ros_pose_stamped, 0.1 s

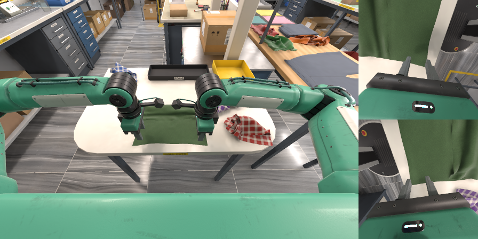R 402 -80 47, 0 0 -100, 100 1 0, 39. L 405 150 49, 1 -1 -100, -100 0 -1, 40. Base. Head 0 52. Camera 130 0 483, 61 0 -79, 0 -100 0
right_pose: {position: {x: 0.4015, y: -0.0805, z: 0.0469}, orientation: {x: -0.704, y: -0.710, z: 0.001, w: 0.000}}
right_gripper: {position: 0.0388}
left_pose: {position: {x: 0.4047, y: 0.1500, z: 0.0493}, orientation: {x: -0.708, y: 0.707, z: -0.006, w: 0.001}}
left_gripper: {position: 0.0403}
base: {forward: 0.0000, left: 0.0000, turn_left: 0.000}
head: {pan: -0.001, tilt: 0.908}

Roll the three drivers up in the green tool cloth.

right_pose: {position: {x: 0.4015, y: -0.0802, z: 0.0452}, orientation: {x: -0.704, y: -0.710, z: 0.000, w: 0.000}}
left_pose: {position: {x: 0.4036, y: 0.1503, z: 0.0475}, orientation: {x: -0.708, y: 0.707, z: -0.006, w: 0.001}}
